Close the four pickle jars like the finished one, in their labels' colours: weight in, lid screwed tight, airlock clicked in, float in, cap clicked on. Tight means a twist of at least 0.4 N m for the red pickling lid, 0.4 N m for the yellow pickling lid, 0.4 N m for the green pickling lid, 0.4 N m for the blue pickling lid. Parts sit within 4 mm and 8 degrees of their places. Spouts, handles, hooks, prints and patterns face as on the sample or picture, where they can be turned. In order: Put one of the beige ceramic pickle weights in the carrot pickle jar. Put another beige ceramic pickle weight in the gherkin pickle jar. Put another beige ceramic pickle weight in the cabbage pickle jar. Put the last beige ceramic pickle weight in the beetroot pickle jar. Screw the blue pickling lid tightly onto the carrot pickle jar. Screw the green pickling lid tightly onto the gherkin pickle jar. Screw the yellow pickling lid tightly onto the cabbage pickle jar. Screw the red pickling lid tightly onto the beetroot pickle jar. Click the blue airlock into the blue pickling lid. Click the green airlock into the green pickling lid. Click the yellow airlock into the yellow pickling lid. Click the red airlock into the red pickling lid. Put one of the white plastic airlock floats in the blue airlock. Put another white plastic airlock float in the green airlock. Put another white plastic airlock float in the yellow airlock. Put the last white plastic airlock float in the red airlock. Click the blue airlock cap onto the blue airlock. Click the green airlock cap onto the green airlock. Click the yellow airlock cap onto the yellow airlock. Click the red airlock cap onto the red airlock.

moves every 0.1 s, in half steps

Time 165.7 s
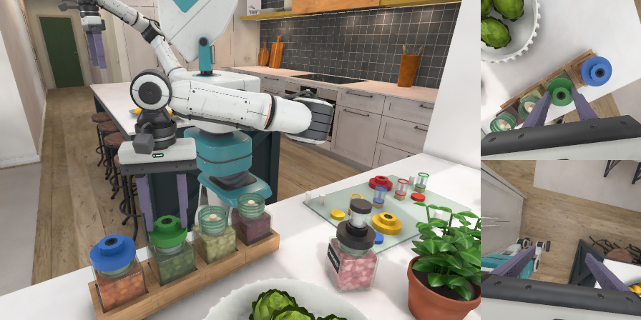C522 R366526551500600500443500582128e409494601 L468587373500600500404500472053e539538393

L500502500502396499500
L500500500502396499500
L500498500500396500500
L500500500500396500500e502496501
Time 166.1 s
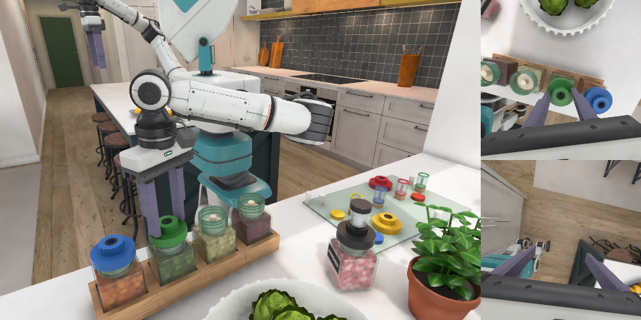C522 R366526550500600500443500582128e409494601 L468587373500600500453500411053e539538393

L500502500500398500500
L500500500500398500500
L500500500500396500500
L500500500500396500500e501494502
